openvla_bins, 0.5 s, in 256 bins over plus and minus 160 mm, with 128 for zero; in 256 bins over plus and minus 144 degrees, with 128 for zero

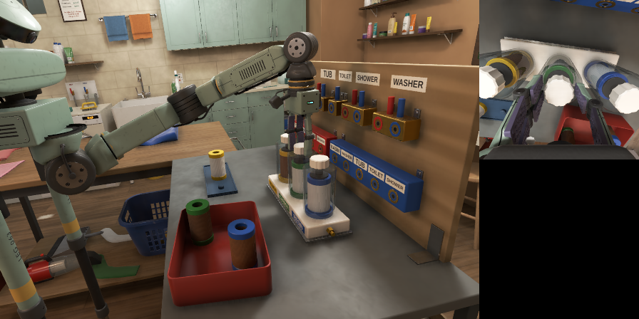R 166 -37 763, 8 93 35, 31 31 -90, 49. Base. Camera 435, -9 -93 -35

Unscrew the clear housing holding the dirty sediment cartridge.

127 120 125 128 128 128 123 128 128 128
